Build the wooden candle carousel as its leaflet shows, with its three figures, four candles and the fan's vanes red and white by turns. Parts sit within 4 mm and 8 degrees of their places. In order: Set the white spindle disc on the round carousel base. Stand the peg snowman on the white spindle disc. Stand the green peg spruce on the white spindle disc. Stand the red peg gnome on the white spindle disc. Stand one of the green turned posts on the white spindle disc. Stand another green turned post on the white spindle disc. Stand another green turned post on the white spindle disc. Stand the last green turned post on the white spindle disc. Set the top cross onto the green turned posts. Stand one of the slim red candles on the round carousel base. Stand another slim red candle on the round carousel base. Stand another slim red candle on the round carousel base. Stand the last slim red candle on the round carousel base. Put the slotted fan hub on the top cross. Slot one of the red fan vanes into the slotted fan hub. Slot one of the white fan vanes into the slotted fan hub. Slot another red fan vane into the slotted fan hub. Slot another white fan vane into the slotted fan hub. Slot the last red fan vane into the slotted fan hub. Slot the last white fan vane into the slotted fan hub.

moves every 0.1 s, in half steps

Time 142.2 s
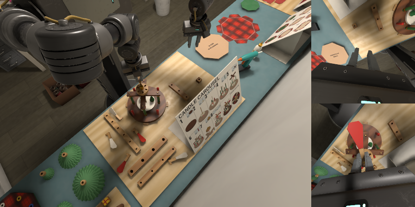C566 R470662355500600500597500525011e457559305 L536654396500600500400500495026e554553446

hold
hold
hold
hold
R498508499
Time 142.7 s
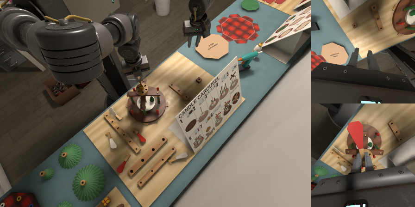C566 R470662355500600500597500525011e457559305 L536654397500600500400500495026e554553446

R499516502
R500518503 L499500502
R502514501
R501512498
R500512500
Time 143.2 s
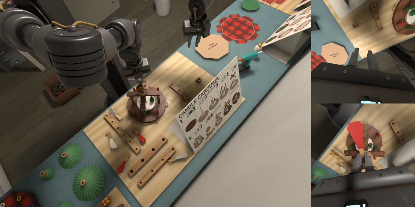C566 R470666355500600500597500525011e458563305 L536654397500600500400500495026e554553446

R500512500
R499514502
R500514500
R500512500
R498508499
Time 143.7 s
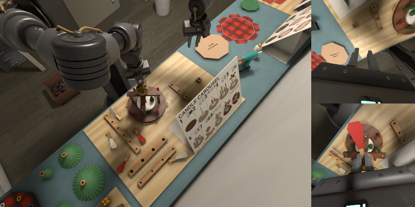C566 R470669355500600500597500525011e459566305 L536654397500600500400500495026e554553446

hold
hold
R500500500
hold
R500500500500500500510
R500500500500500500506
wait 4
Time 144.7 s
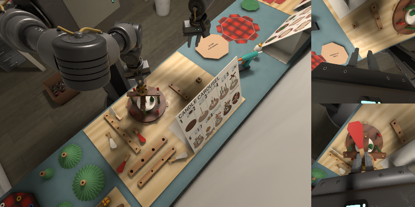C566 R470669355500600500597500525016e459566305 L536654397500600500400500495026e554553446

hold
hold
R497482500
R496452499
R476442485503494505500
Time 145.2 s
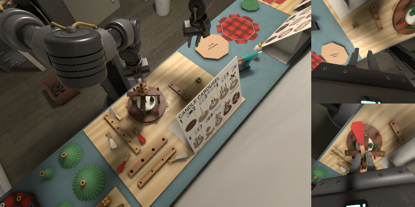C566 R470663355500600500597500525017e457563305 L536654397500600500400500495026e554553446

R444460463510486513500e443466444
R417486446516482519500e424492420
R407498437517480520500e413506411
R410510439520478520500e414522419
R416524447522478521500e423536433
